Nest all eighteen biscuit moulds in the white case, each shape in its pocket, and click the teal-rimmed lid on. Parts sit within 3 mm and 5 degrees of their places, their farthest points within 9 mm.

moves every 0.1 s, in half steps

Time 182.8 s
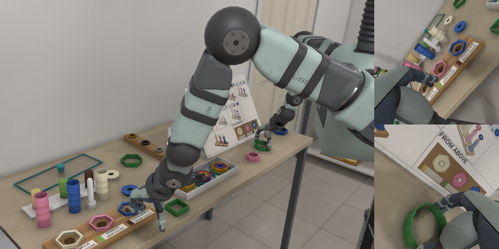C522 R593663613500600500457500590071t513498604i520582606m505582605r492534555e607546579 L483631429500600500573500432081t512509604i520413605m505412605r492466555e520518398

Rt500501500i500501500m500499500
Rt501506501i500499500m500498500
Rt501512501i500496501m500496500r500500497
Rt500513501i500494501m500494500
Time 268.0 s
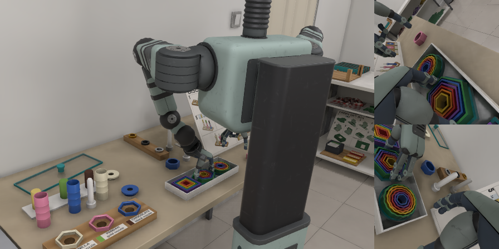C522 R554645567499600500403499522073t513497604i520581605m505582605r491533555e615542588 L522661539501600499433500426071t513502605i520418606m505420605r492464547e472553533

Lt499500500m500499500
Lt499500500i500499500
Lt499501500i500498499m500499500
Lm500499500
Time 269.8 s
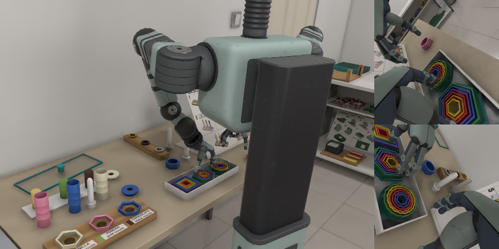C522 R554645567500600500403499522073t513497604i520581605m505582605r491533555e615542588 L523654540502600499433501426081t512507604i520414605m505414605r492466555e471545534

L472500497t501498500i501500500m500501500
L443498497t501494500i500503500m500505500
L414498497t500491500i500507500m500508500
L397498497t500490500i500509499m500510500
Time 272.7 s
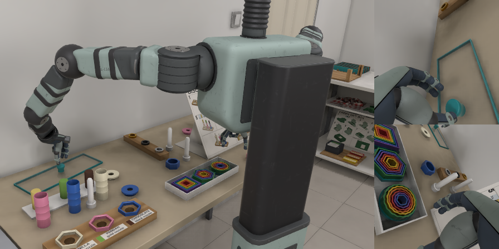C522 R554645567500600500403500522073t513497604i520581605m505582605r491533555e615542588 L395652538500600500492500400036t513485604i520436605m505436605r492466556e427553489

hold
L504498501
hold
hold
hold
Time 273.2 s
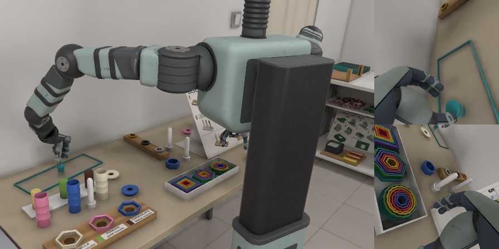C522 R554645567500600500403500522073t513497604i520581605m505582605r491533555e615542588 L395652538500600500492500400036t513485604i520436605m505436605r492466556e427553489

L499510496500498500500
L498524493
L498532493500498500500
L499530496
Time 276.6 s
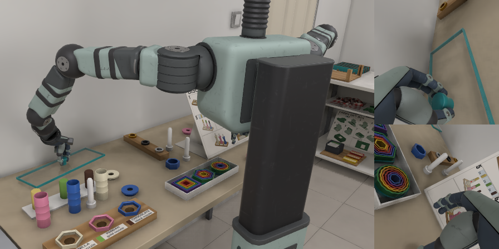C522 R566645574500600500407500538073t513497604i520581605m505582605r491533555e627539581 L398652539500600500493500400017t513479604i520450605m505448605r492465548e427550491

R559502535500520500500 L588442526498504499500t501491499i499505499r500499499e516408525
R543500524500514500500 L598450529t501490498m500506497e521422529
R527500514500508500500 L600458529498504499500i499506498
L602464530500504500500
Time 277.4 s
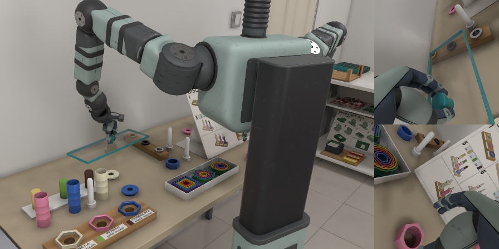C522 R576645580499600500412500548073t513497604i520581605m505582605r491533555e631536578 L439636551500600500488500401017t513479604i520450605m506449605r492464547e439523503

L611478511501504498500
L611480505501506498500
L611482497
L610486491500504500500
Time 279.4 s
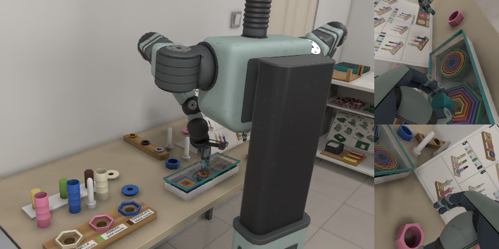C522 R576645580499600500412500548073t513497604i520581605m505582605r491533555e631536578 L522651539501600500477500403017t513479604i520450605m506449605r492464547e475548535

hold
Li499504499
hold
L497500497
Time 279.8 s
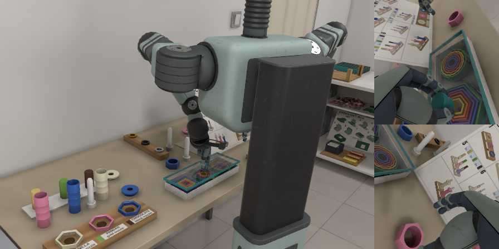C522 R576645580499600500412500548073t513497604i520581605m505582605r491533555e631537578 L522651539501600500477500403017t513478604i520450605m506449605r492464547e475548535

hold
L497498497
hold
hold
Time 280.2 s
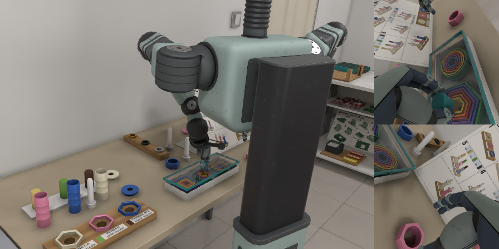C522 R576645580499600500412500548073t513497604i520581605m505582605r491533555e631536578 L522651539501600500477500403017t513478604i520450605m506449605r492464547e475548535

L502504499503502503500e501512498
L507508498509502505500e502526501
L507510498507502504500e496528499
L502510499e495518497
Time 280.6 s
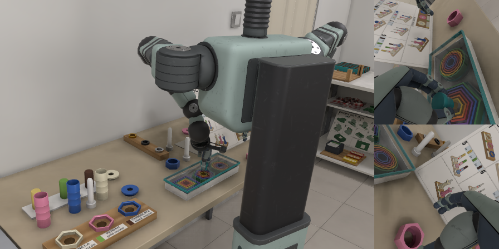C522 R576645580499600500412500548073t513497604i520581605m505582605r491533555e631536578 L523653540499600504476503403017t513478604i520450605m506449605r492464547e475552535

L501510498e497512497
L501510498
L501508496
L499506496
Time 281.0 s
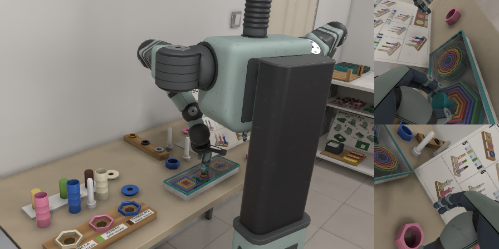C522 R576645580499600500412500548073t513497604i520581605m505582605r491533555e631537578 L523655540498600504476503403017t513478604i520450605m506449605r492464547e475554534

L499504498e496504499
Le491508494
L499500498
hold
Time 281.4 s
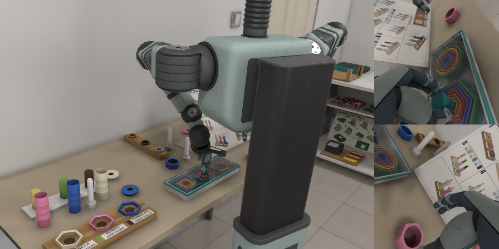C522 R576645580499600500412500548073t513497604i520581605m505582605r491533555e631537578 L523656540499600504476503403017t513478604i520450605m506448605r492464547e474555534

hold
L501500498
L501504498
L499510498
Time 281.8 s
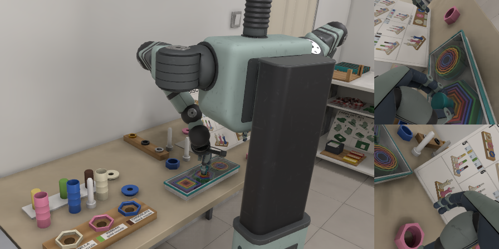C522 R576645580499600500412500548073t513497604i520581605m505582605r491533555e631536578 L523657540499600504476503403016t513478604i520450605m506449604r492464547e474555534

L499514498
L499518496
L499520496
L499522496
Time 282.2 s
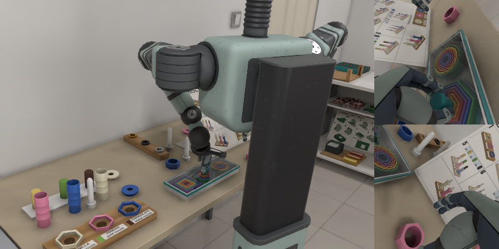C522 R576645580499600500412500548073t513497604i520581605m505582605r491533555e631537578 L523657540499600504476504403015t513478604i520451605m505449604r492464547e475556534

hold
L499524498
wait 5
L497524495
hold
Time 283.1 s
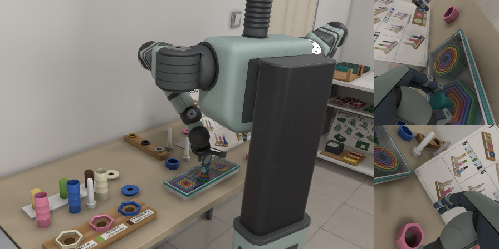C522 R576645580499600500412500548073t513497604i520581605m505582605r491533555e631537578 L523657540499600503476503403015t513478603i520451605m505449604r492464547e475556534

hold
L499504498500500500500e497508497
L499506498e491512495
L499504496502500501500e489514495
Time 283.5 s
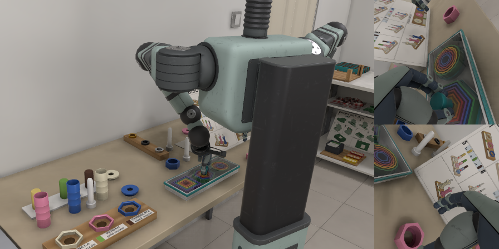C522 R576645581499600500412500548073t513497604i520581605m505582605r491533555e631537578 L523657540499600503476503403016t513479604i520451605m505450604r492464547e473556534

L497498495e489510493
Le493506496
Li499505498
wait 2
L501500498
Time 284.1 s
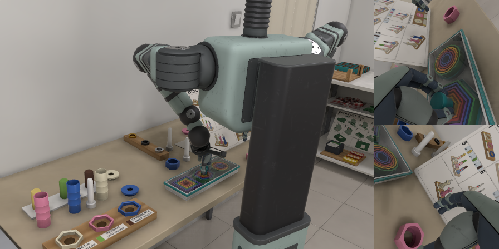C522 R576645580499600500412500548073t513497604i520581605m505582605r491533555e631536578 L523657540499600504476503403016t513478604i520451605m506449604r492464547e472557533

L501498498
hold
L501498498
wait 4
L501498496
hold
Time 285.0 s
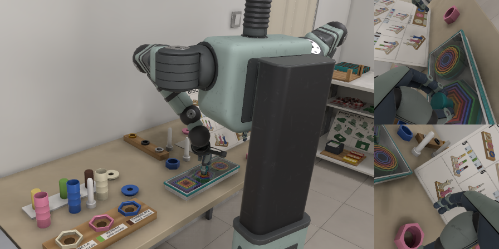C522 R576645580499600500412500548073t513497604i520581605m505582605r491533555e631536578 L523657540499600504476503403016t513478604i520451605m506449604r492464547e471558533

hold
Lt500495499i499502499m500503499
L501500498t501500500i501500500m500501500
Lt500501500i500499500m500499500
L501500496
Lt500501500i500498500m500498500
hold
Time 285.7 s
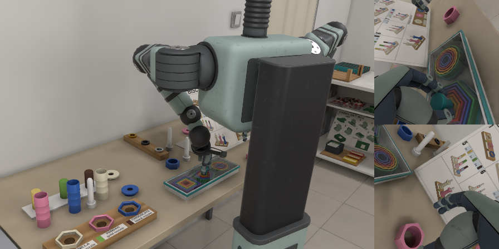C522 R576645580499600500412500548073t513497604i520581605m505582605r491533555e631536578 L523657540499600504476503403019t513480604i520449605m506447604r492464547e471558533

Lt500505500i500495500m500494500
Lt500508500i500488500m500490500r500501504
Lt500510500i500485500m500487500
Lt500511500i500485500m500487501r500501505
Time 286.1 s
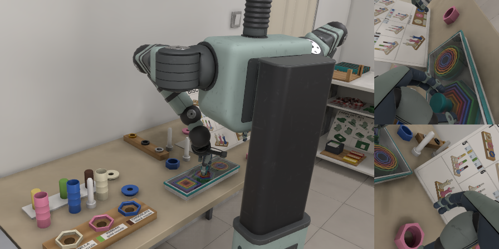C522 R576645580499600500412500548073t513497604i520581605m505582605r491533555e631536578 L523657540499600504476503403036t513487604i520439605m506438604r492465550e471558533

Lt500511500i499487500m500488501r500501504
L498498499t500512500i499488500m500488500r500501504
L498490499t500511500i500489500m500489500
L501480498t500506500i500493500
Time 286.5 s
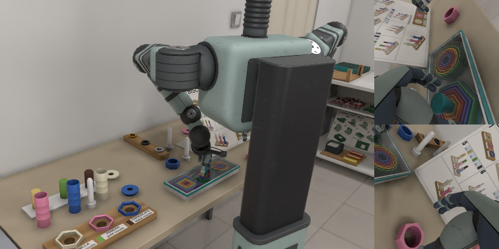C522 R576645580499600500412500548073t513497604i520581605m505582605r491533555e631536578 L523657540499600504476503403062t513499604i520425605m506425605r492466554e471557533

L501468498
L499456498t500499500
L499440498
L499430498e474490489
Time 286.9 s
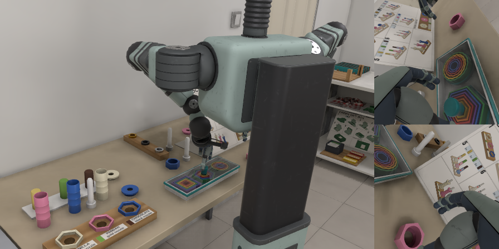C522 R576645580499600500412500548073t513497604i520581605m505582605r491533555e631536578 L523649540499600503476503403071t512503604i520420605m506419605r492466555e466555531

L498436499e488484497
L498450499e505478505
L499470498
hold
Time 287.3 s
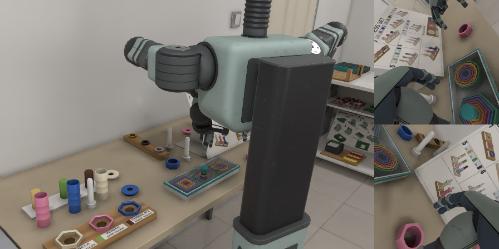C522 R576645580499600500412500548073t513497604i520581605m505582605r491533555e631537578 L523637540499600503476503403070t512502604i520420605m506419605r492466555e465552531

hold
hold
hold
hold
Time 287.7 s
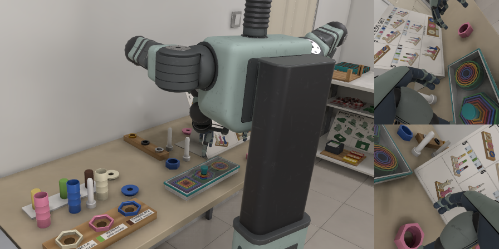C522 R576645580499600500412500548073t513497604i520581605m505582605r491533555e631536578 L523637540499600503476503403070t512502604i520420605m506419605r492466555e465551531

hold
hold
hold
hold
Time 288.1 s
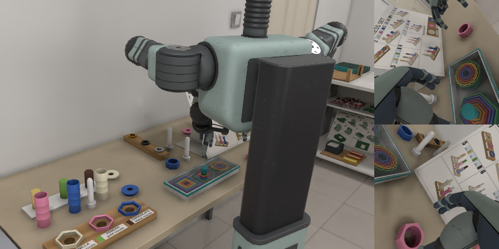C522 R576645580499600500412500548073t513497604i520581605m505582605r491533555e631537578 L523637540499600503476503403070t512502604i520420605m506419605r492466555e466551531

done
